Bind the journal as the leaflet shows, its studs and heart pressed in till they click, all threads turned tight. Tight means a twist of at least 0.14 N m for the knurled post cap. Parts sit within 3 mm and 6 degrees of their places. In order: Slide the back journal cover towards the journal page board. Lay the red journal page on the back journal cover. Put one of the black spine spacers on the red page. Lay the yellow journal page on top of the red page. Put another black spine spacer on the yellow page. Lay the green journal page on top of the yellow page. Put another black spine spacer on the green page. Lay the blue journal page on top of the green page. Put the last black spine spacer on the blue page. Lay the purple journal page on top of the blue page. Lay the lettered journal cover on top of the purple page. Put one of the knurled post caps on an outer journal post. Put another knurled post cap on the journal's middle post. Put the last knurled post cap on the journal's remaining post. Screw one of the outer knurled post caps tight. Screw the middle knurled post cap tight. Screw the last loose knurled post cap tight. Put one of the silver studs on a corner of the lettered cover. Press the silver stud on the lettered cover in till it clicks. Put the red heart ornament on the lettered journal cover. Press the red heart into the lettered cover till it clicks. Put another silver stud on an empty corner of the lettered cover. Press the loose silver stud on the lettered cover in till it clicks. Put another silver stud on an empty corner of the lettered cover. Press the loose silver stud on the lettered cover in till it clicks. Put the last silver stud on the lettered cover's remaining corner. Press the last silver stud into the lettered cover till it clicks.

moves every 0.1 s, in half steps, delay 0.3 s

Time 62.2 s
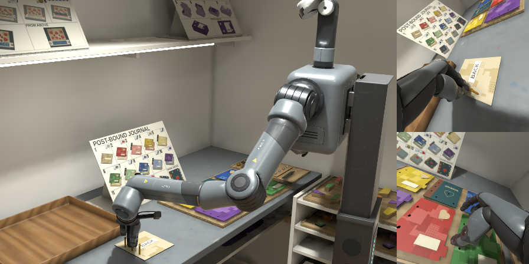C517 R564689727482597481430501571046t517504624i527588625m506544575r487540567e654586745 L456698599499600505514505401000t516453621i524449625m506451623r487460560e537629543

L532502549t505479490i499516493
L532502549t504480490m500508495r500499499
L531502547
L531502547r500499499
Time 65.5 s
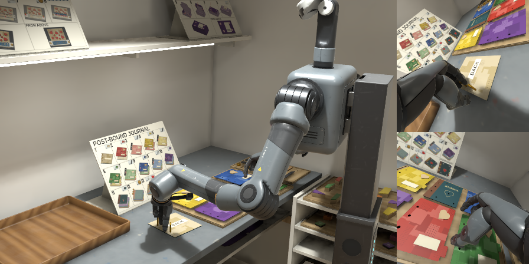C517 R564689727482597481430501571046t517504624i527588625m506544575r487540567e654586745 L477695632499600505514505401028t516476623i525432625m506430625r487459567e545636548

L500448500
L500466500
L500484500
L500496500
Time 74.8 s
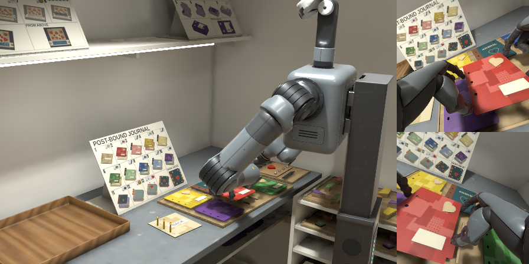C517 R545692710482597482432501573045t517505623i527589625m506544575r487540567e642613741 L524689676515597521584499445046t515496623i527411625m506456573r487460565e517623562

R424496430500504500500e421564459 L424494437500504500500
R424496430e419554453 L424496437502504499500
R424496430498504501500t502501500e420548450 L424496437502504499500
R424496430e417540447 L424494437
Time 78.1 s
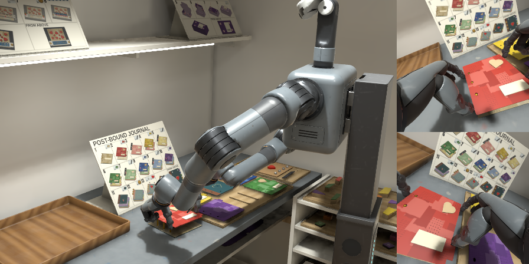C517 R496696664486598489437500577046t516503624i527587625m506544573r487540565e590640706 L473695632521594525579498439046t516496623i527411625m506456573r487460565e516598539

hold
R499504498 L503504500
R499508498 L503510500
R500514500 L501516502
R500520500 L501522502
R500524500 L500524500
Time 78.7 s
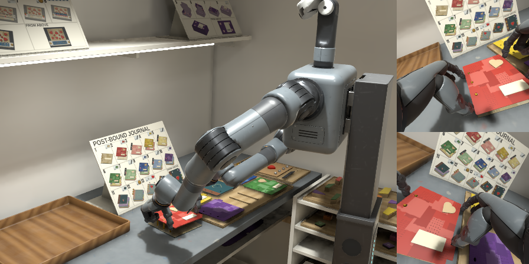C517 R496697664486598489437500577046t515503624i527587625m506544573r487540565e590640706 L474697632521594525579498439046t516496623i527411625m506456573r487460565e516599539

R499524498500500500500 L500524500502500499500
R499518498 L500518500
R502512499 L500512500
R505506504i500501500 L499506498m500500501
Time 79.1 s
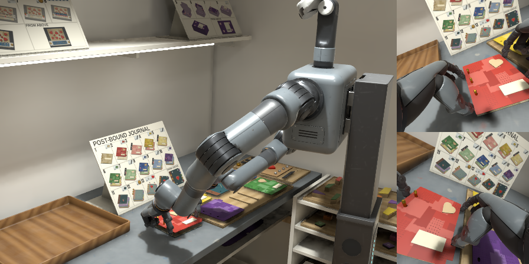C517 R496702664486598489436500577046t516503624i527587625m506544573r487540565e590640705 L474701632522594525579498439046t516496623i527411625m506456573r487460565e517603540

R508500507t501499500i500502500m500500501r500500501 L495502494t501501500i500499500r500500501
R507498510i500503500m500500502 L493500490t500502500m500500502r500500502
R507498510 L490498490
R508492507 L491490492t499502500
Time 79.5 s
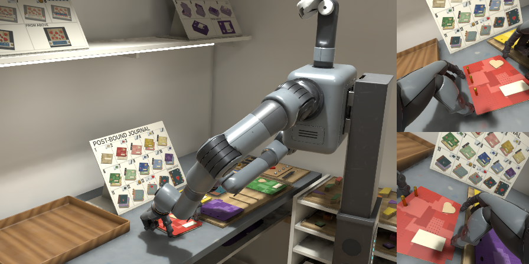C517 R497703665486598489436500577046t517503624i527588625m506544573r487540565e591641705 L473703631522594526579498439046t517496623i527411625m506456573r487460565e517604541

R506486505 L494486495t500501500
R504490505 L497488500
hold
hold
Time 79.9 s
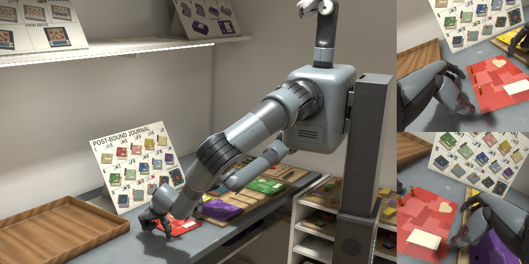C517 R499702666486598489436500577048t517502624i527590625m506544575r487540566e593641706 L472702629522594526579498439048t517498623i527410625m506456575r487460567e517603540

hold
R500492500 L500494497
R500482500t500502500i500497500e496496508 L502486499
R502470503t500507500i499491500e497494512 L500474500
R504460509502502499500t500511500i499488500e502496513 L501464502
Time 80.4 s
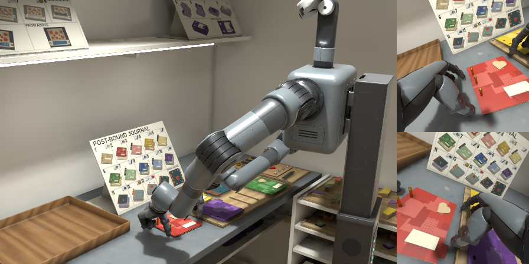C517 R499701666486598489437500577048t517502624i528590625m506544575r487540566e593641707 L471701630522594526579498439048t517498623i527410625m506456575r487460567e516601540

R514458525500508497500t500510500i499488500e510498517 L498458501
R523462540500514497500t500509500i499488500e523498523 L501460502
R534472562500520497500t500508500i499488500e536498528 L501468502
R544484577500524497500t500507500i499488500e546498531 L501480502
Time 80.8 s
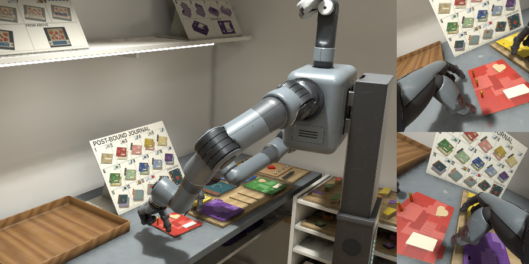C517 R499695667486598489437499578038t517508624i527582625m506544575r487540566e593640709 L471696629522594526579498439048t517498623i527410625m506456575r487460567e516597538

R548494589500526497500t500508500e551498531
R548498594501528494500t500510500i499495500e551496531 L500498500
R551500594501530494500t500511500i500496500e552492529
R551498594502530496500t500500499m500500499e551490527
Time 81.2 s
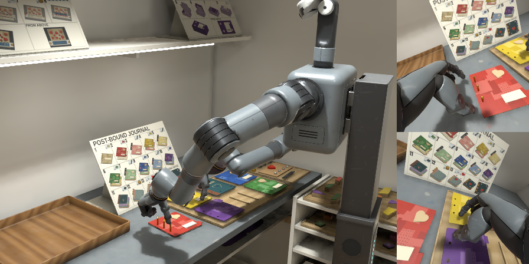C517 R506689680486599491448501586020t517519624i525567625m506544575r487540566e600639715 L471689629522594526579498439048t517498623i527410625m506456575r487460567e515592537

R551498594502530496500t500499499i500497499r500500499e549490525
R552498596502530496500t500503500i500499500m500499500r500500501e547488522
R551498594501530494500t500503500i500499500m500500499r500501500e546486521
R550498595501530494500r500500499e542484519
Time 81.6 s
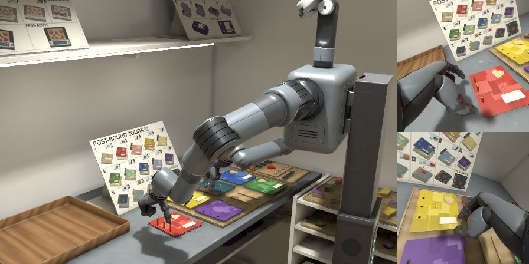C517 R518689703488599495471502596008t517527623i525561625m506544575r487540566e614637723 L471689629522594526579498439048t517498623i527410625m506456575r487460567e514591537

R551498597502530496500t500502500i500501500m500500501r500500501e542484519
R551498594502528496500t500501500i500500499m500500501r500499500e539484518
R551498594502528496500m500500499e535484516
R551498594502530496500i500499500r500500499e530482513
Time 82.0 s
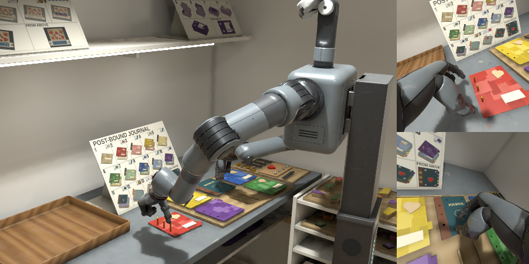C517 R530688724490599497493502600006t517529623i525560625m506544574r487541566e624634727 L471689629522594525579498439048t517498623i527410625m506456575r487460567e515591537

R551498594501530494500e527482512
R550496595501530494500e524484512
R550498595502530496500r500500499e520484513
R551498597502530496500t500501500i500501500m500500502r500500501
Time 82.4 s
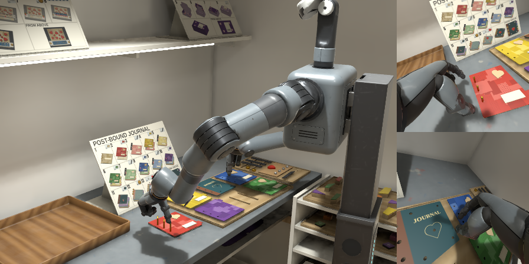C517 R540688742492600500512501599005t517530623i525560624m506544573r487540566e630631730 L471689629522594525579498439048t517498623i527410625m506456575r487460567e514591537

R552498596501528494500
R551496594501528494500
R550496595502530496500t500501500i500501500e502484513
R551498597502530496500e498484517
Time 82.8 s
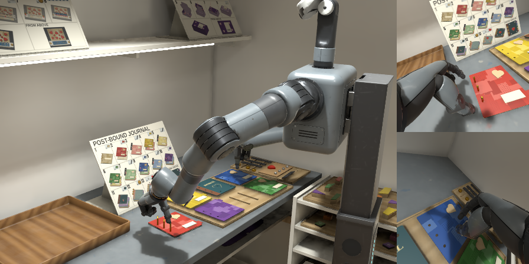C517 R551687763495600501534500594004t517530623i525559625m506544573r487540565e634627732 L471689629522594526579498439048t517498623i527410625m506456575r487460567e515591537

R551498597502530496500e492486516
R550498593502528496500
R545500586502526496500
R538504574500522497500
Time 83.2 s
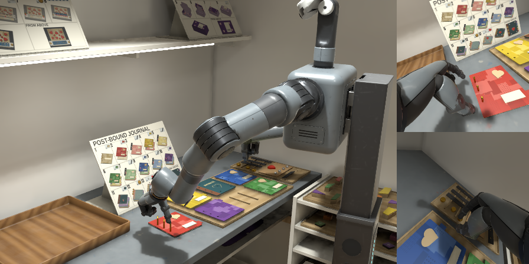C517 R562687783499600502554499584004t517532623i525561625m506544575r487540567e635624735 L471689629522594526579498439048t517498623i527410625m506456575r487460567e515591537

R528508554500516497500
R519512536502512499500
R510512517
R502508506
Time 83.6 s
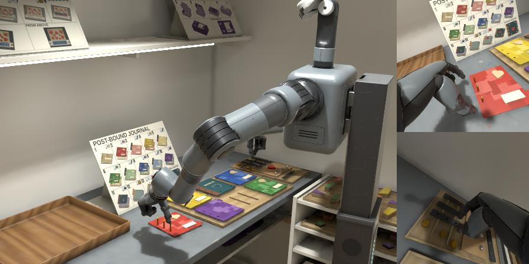C517 R572687802502600502569497572004t517532623i525561625m506544575r487540567e631623738 L471689629522594525579498439048t517498623i527410625m506456575r487460567e515591537

R500504500502500499500
hold
hold
hold
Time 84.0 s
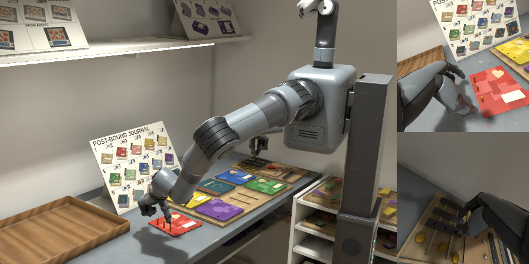C517 R575690807503600503573496569004t517532623i525561625m506544575r487540567e628623738 L471689629522594525579498439048t517498623i527410625m506456575r487460567e515591537

hold
R500506497
R498514494
R496524491
R493530488
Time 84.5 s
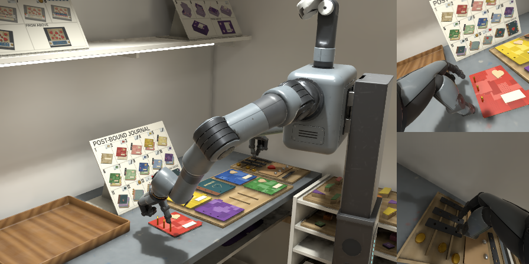C517 R575690807503600503573496569004t517532623i525561625m506544575r487540567e628623738 L471689629522594525579498439048t517498623i527410625m506456575r487460567e515591537

R494530489500498500500
R497528492e496502498
R499524496
R500518500
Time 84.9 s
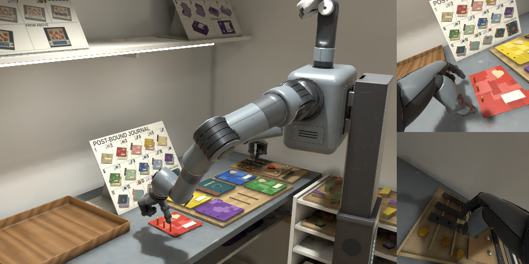C517 R574695804503600503572495569004t517532623i525561625m506544575r487540567e627625737 L471689629522594525579498439048t517498623i527410625m506456575r487460567e514591537

R500512500
R500508500
hold
R500506500498500501500
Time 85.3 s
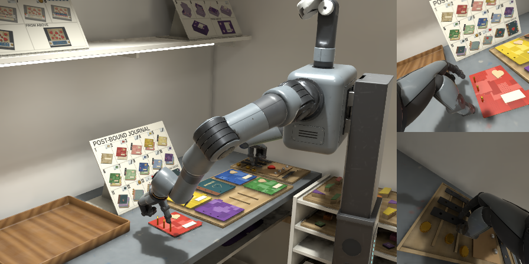C517 R573700804504600503572495569003t517532623i525561624m506544575r487540567e625626736 L471689629522594526579498439048t517498623i527410625m506456575r487460567e514591537

Rt500502500i500499500
Rt500504500i500497500
hold
Rt500504500i500497500
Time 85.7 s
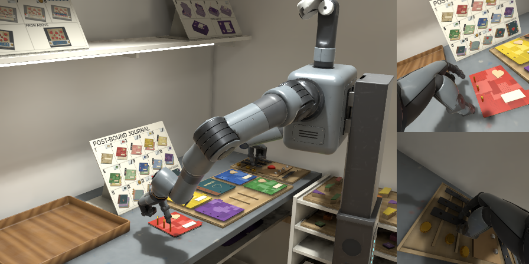C517 R573700804503600503572495569003t517532623i525560624m506544575r487540567e625626736 L472689629522594526579498439048t517498623i527410625m506456575r487460567e514591537

Rt500499500i500496500
hold
Ri500495500
Rt500503499i500498499
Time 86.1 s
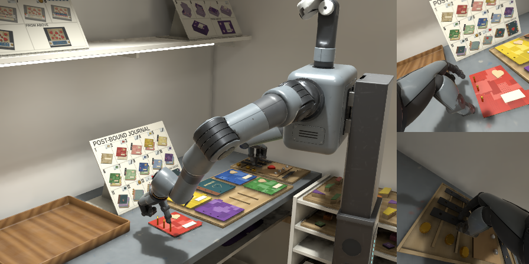C517 R574700804503600503572495569000t517535624i525559625m506544575r487540567e625626736 L472689629522594526579498439048t517498623i527410625m506456575r487460567e514591537

Rt501509498i500493497m500500498r500500498
Rt501514496i499489495m500500497r500500497
Rt501513496i499488495
Rt501510497m500500497r500500497
Rm500500497r500500497
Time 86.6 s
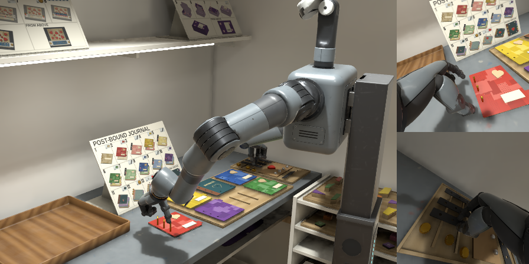C517 R574700804503600503572495569000t517538623i524557625m506544574r487540566e625626736 L472689629522594526579498439048t517498623i527410625m506456575r487460567e514591537

Rm500500497
Rm500500497r500500497
hold
Rm500500497r500501497
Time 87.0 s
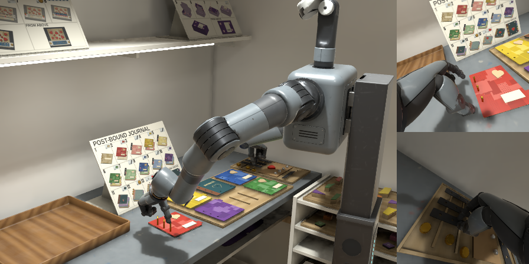C517 R573700804503600503572496569000t517539623i524557625m506544570r487540562e625626736 L472689629522594526579498439048t517498623i527410625m506456575r487460567e514591537

hold
Rm500500497r500501498
R500506497 L497500500
L492500496
R500502497m500501498r500501499 L483500488500500503500
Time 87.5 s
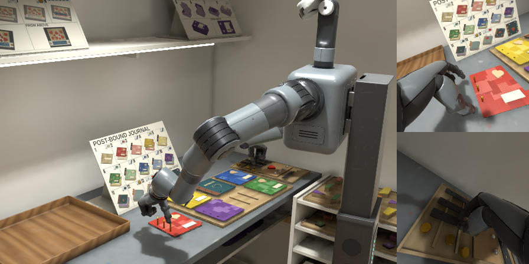C517 R573700804503600503572496569000t517539623i524557625m506544566r487541558e625626736 L472689629522594526579498439048t517498623i527410625m506456575r487460567e514591537

R500492497 L468502474498500504500
R500480497 L455504461497502502500
R496464495500498500500 L440506450495502504500
R492458486500494500500 L431506442495500506500
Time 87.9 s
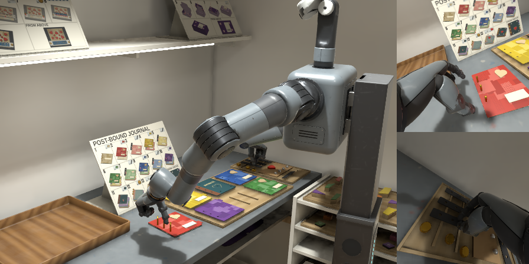C517 R573699804503600503572496569000t517538623i524556624m506545563r487542557e626626736 L468689626520595525579499439048t517498623i527410625m506456575r487460567e514590537

R484460472500486500500 L436506446496500505500
R476468458500478500500 L448504454495500504500
R466482445500470500500 L464502469497500502500
R460494435500466500500e520496497 L478502481
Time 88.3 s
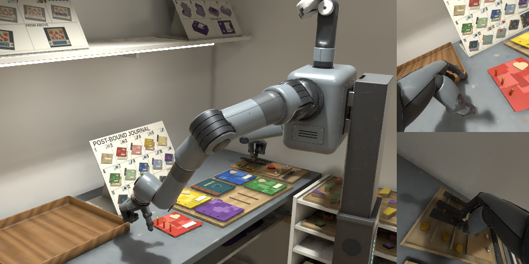C517 R571691801503600503568496573000t517538623i524556624m506545563r486542557e630624737 L454691615518596522579499438048t517498623i527410625m506456575r487460567e511586540

R458500429500464500500 L490500493498500501500
R456498428500462500500
R454500427499462498500
R454498427500462500500
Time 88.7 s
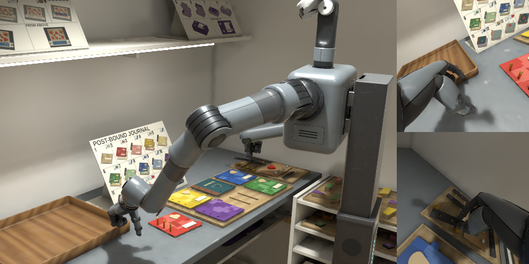C517 R564689789502600504552496585000t517538623i524556624m506545563r486542557e634624736 L449691610517596520579499438048t517498623i527410625m506456575r487460567e509585542

R454500427498462501500e504498502
R456500428498462501500e501496504
R456500428500462500500e496500501
R456498428500462500500e494502499 L500500500
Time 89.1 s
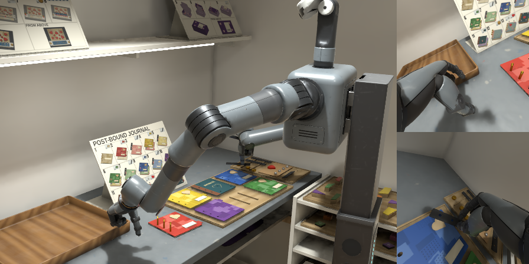C517 R553689771501600504522496598000t517538623i524556624m506545563r486542557e636624735 L448691610516597520579499438048t517498623i527410625m506456575r487460567e509585542

R456498428500462500500e492504499
R456500428500462500500e488504501
R456500428498462501500
R456498428498462501500
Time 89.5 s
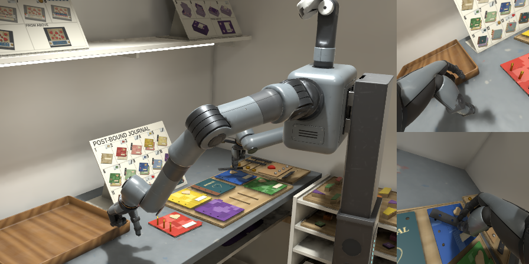C517 R545688758500600505497495600000t517538623i524556624m506545563r486542557e635624735 L448691610516597520579499438048t517498623i527410625m506456575r487460567e509585542

R457498427498462501500
R456498428500462500500
R456500428500462500500e474502502
R456498428500462500500e470502503
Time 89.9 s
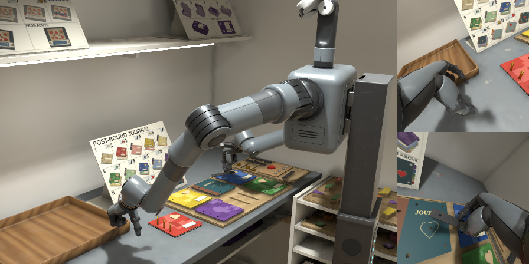C517 R535688742499600504468496595000t517538623i524556624m506545563r486542557e632625735 L448691610516597520579499438048t517498623i527410625m506456575r487460567e509585542

R457500430500462500500e470504500
R456500428498462501500e469506499
R456498428498462501500
R456498428498462501500
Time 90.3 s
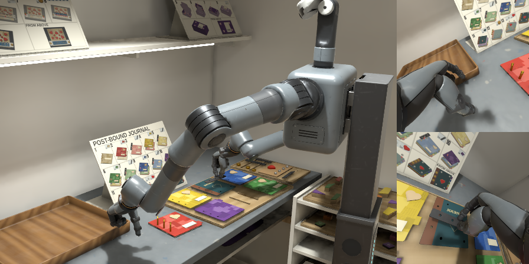C517 R524688725498600504440496580000t517538623i524556624m506545563r486542557e624627735 L448691610516597520579499438048t517498623i527410625m506456575r487460567e509585542

R457498430500462500500
R457498430500462500500
R456498428498462501500e455500497
R456498428498462501500e452498496
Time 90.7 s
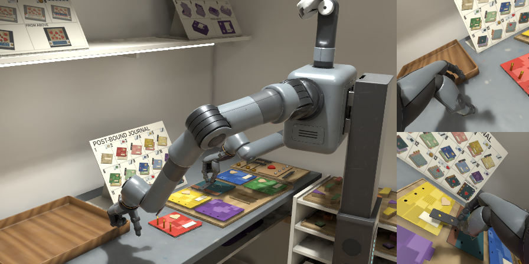C517 R514688709497600503420496560000t517538623i524556624m506545563r486542557e616629733 L448691610516597520579499438048t517498623i527410625m506456575r487460567e509585542

R456498428500462500500e451500492
R456500428500462500500e450498490
R456498428498462501500
R457498430498462501500
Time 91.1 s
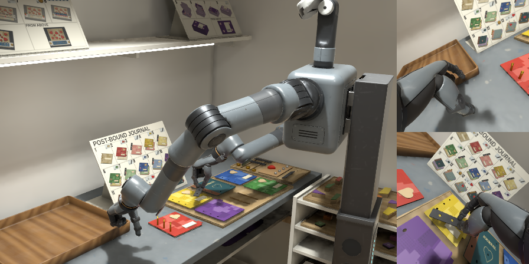C517 R506688695496600502408496538000t517538623i524556624m506545563r486542557e609629733 L448691610516597520579499438048t517498623i527410625m506456575r487460567e509585542

R456498428498462501500
R456498428500462500500
R457498430500462500500
R456498428500462500500e436480481
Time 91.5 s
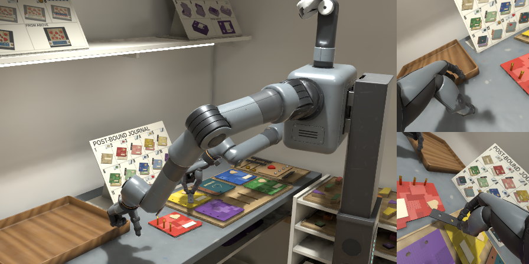C517 R495688678496600501400496506000t517538623i524556624m506545563r486542557e594628729 L448691610516597520579499438048t517498623i527410625m506456575r487460567e509585542

R457498430498464501500e433476478
R456498428498462501500e434476472
R456498428499462498500
R457498430500462500500
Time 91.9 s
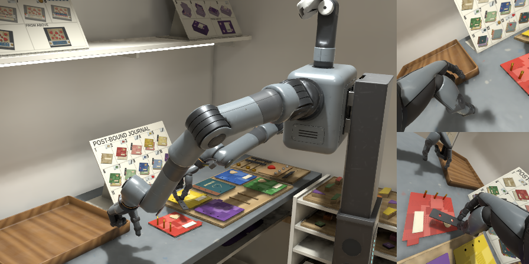C517 R486687664496600500402496481000t517538623i524556624m506545563r486542557e584626725 L448691610516597520579499438048t517498623i527410625m506456575r487460567e509585542

R460502437498466501500
R466506445498472501500
R474508459500480500500
R483512475500486500500
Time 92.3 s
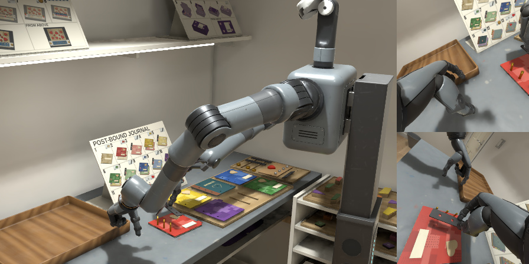C517 R476688647497600498412496452000t516538623i524556624m506545563r486542557e566619715 L448691610516597520579499438048t517498623i527410625m506456575r487460567e509585542

R492512489
R499510496500498500500
hold
hold
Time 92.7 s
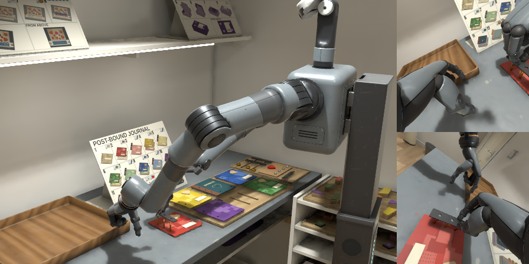C517 R471690641497600498418496442000t516538623i524556624m506545563r486542557e560616708 L448691610516597520579499438048t517498623i527410625m506456575r487460567e509585542

hold
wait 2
R498502504499500498500
R496504505496500495500
R496508505498500494500
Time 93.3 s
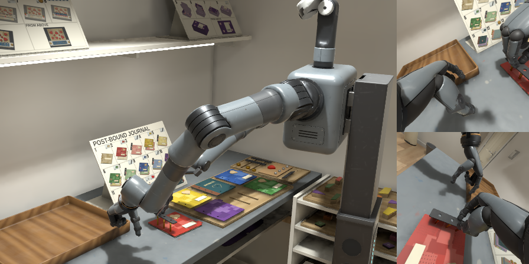C517 R472690640497600498419496442000t516538623i524556624m506545563r486542557e560616708 L448691610516597520579499438048t517498623i527410625m506456575r487460567e509585542

R496510505498500494500
R498510504
R500510503
R501508502
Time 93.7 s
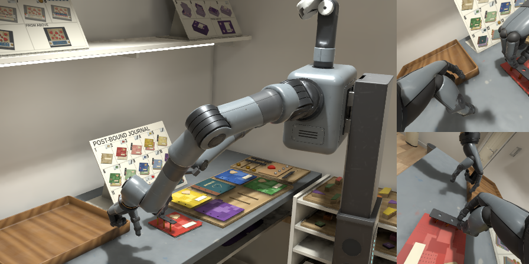C517 R471692641501600496418498442000t516538623i524556624m506545563r486542557e559615707 L448691610516597520579499438048t517498623i527410625m506456575r487460567e509585542

R500504500
hold
hold
R500500500
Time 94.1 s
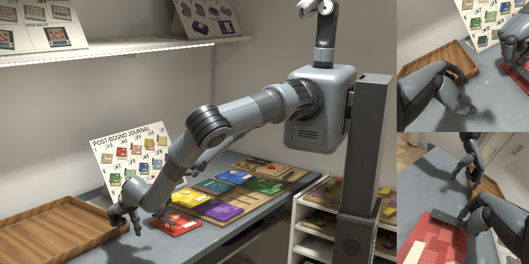C517 R471694642501600496418499442000t516538623i524556624m506545563r486542557e559615706 L448691610516597520579499438048t517498623i527410625m506456575r487460567e509585542

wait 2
R500504500
R500508500
R500516500
R500520500
R500524500
